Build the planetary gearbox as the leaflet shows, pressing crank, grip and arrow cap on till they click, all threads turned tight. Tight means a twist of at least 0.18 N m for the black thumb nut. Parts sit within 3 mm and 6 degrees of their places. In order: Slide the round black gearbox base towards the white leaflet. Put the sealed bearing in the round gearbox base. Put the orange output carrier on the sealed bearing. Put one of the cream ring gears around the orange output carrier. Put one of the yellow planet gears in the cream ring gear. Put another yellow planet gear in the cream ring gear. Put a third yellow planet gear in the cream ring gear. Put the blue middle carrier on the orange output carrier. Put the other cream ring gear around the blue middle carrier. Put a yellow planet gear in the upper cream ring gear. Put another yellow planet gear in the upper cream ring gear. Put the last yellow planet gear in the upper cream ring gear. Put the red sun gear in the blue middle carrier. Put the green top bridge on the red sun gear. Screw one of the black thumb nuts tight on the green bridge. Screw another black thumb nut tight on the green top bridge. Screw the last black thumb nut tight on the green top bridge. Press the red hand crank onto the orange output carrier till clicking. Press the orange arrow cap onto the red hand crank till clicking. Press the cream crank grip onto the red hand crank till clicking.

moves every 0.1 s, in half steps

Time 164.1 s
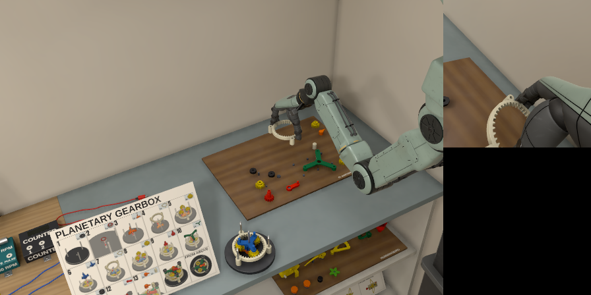C540 R536778612500600502435499576103t520495649i530618651m508616650r487552567e591754518

R457498384498464499500
R457498384497464500500
R457498384497464500500
R457498384497466500500
R459498385497466500500
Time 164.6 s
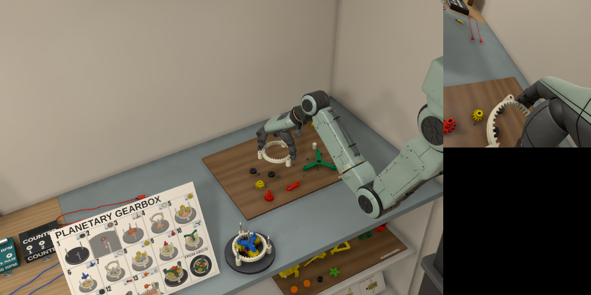C540 R525777580500600502414499551103t520495649i530618651m508616650r487552567e592761503

R459498385497464500500
R457498384498464499500
R457498384498464499500
R457498384497464500500
R457496384497464500500
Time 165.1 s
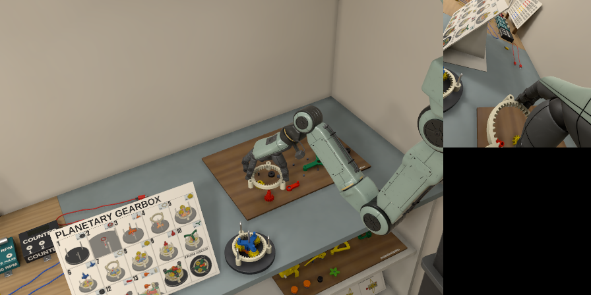C540 R514776548500600503402499519103t520495649i530618651m508616650r487552567e592764491

R459496385498466499500
R459498385498466499500
R457498384497464500500
R458498387497462500500
R459502391497460500500
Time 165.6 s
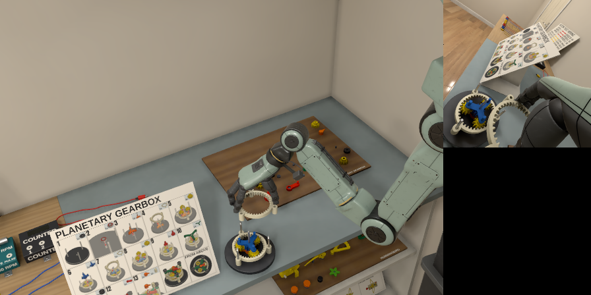C540 R503775517500600503401501486103t520495649i530618651m508616650r487552567e590765484

R465510403497464500500
R475526432499480502500
R484534459
R494522482
hold
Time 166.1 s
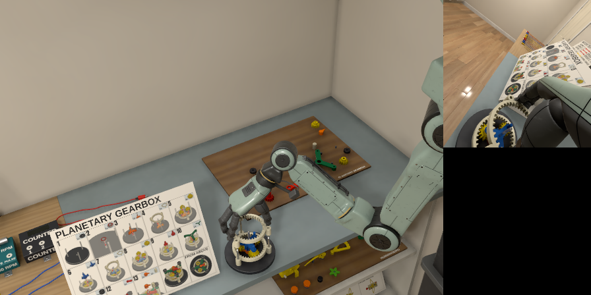C540 R497781501500600502405500470103t520495649i530618651m508616650r487552567e591766479

hold
hold
R500504500497500500500
R500506500
R500506500499498502500
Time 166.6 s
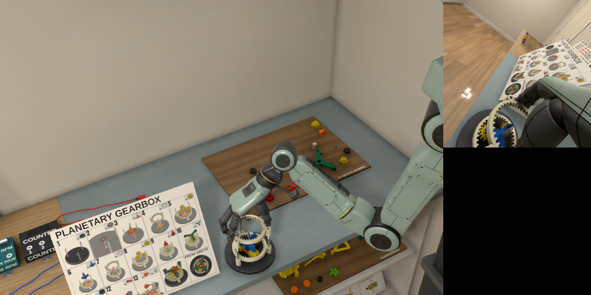C540 R497782501499600501405500470103t520495649i530618651m508616650r487552567e591766479

R501506498
R501508498500500500500
R500510500
R500510500t501513502i499496501
R500510500
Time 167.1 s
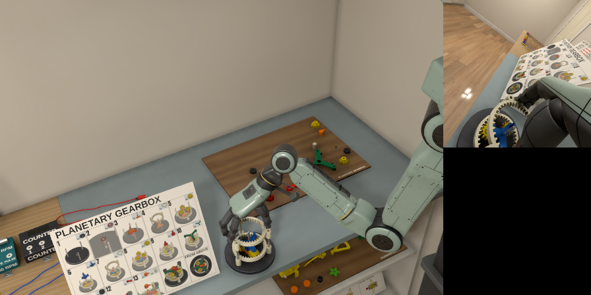C540 R497784501499600501405499469103t520495649i530618651m508616650r487552567e592766479

R500512500
R500512500
R500510500
R500506500
hold
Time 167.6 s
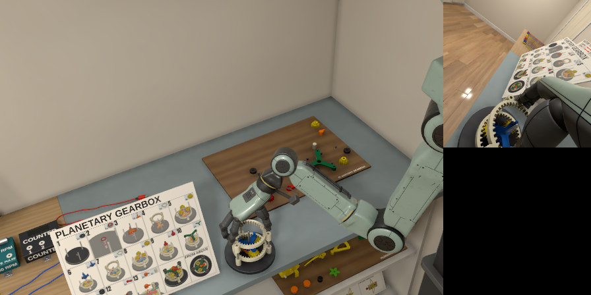C540 R497787501499600501405499469103t520495649i530618651m508616650r487552567e593767478

hold
R500516500
R500532500
R500530500t499513502m501491500
R500520500
